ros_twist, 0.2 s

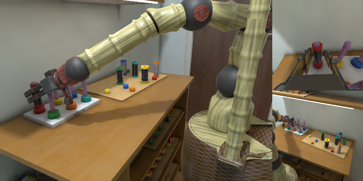R 669 438 96, 87 13 -48, 14 -99 0, 46. Camera -102 790 390, 57 -74 -36, -80 -60 -1

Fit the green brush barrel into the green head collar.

twist: {linear: {x: 0.000, y: 0.000, z: 0.000}, angular: {x: 0.00, y: 0.00, z: 0.00}}
gripper: {position: 0.047}
